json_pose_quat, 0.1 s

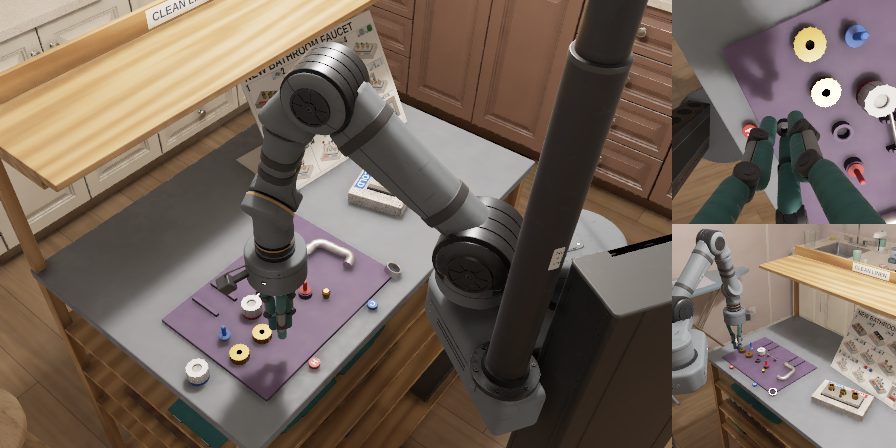R 271 390 91, 0 1 -100, 61 79 0, 14. Base. Camera -472 540 1072, 68 -23 -70, -32 -95 0
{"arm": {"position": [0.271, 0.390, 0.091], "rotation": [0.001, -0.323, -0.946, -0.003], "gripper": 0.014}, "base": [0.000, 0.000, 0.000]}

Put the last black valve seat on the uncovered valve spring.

{"arm": {"position": [0.317, 0.346, 0.103], "rotation": [0.000, -0.323, -0.946, 0.001], "gripper": 0.000}}
